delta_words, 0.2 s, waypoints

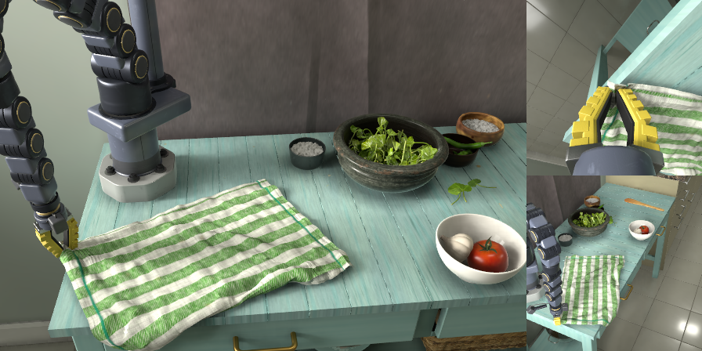R -360 638 673, 3 100 8, 76 -7 64, 0. Camera 669, 0 58 81, 100 0 0

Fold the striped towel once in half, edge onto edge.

R left 20 up 1 away 3 tipnear 1
